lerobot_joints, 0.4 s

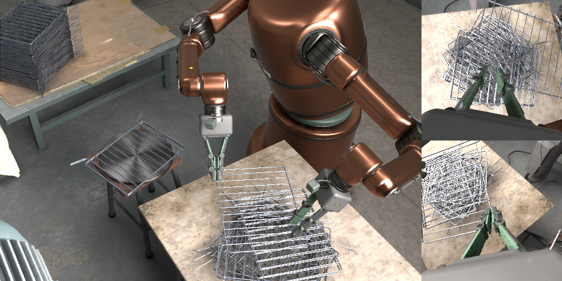R joints 108 -7 -57 54 -111 66 -3, 551 451 667, 9 55 -83, 99 -14 1, 3. L joints -27 53 71 101 -92 90 -35, 381 681 673, 44 -4 -90, -13 -99 -3, 26. Torso joints 69. Camera 841 1375 1785, -20 -68 -71, -97 25 3
{"right_j1.pos": 107.7, "right_j2.pos": -6.7, "right_j3.pos": -56.6, "right_j4.pos": 54.4, "right_j5.pos": -110.7, "right_j6.pos": 66.1, "right_j7.pos": -3.3, "right_grip.pos": 2, "left_j1.pos": -26.9, "left_j2.pos": 53.4, "left_j3.pos": 71.2, "left_j4.pos": 101.0, "left_j5.pos": -92.1, "left_j6.pos": 89.6, "left_j7.pos": -35.4, "left_grip.pos": 19, "t1.pos": 69.4}

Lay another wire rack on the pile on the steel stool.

{"right_j1.pos": 103.1, "right_j2.pos": 7.5, "right_j3.pos": -57.5, "right_j4.pos": 69.9, "right_j5.pos": -111.9, "right_j6.pos": 69.3, "right_j7.pos": 5.8, "right_grip.pos": 0, "left_j1.pos": -18.4, "left_j2.pos": 62.5, "left_j3.pos": 60.4, "left_j4.pos": 104.7, "left_j5.pos": -92.0, "left_j6.pos": 87.6, "left_j7.pos": -28.1, "left_grip.pos": 8, "t1.pos": 70.3}
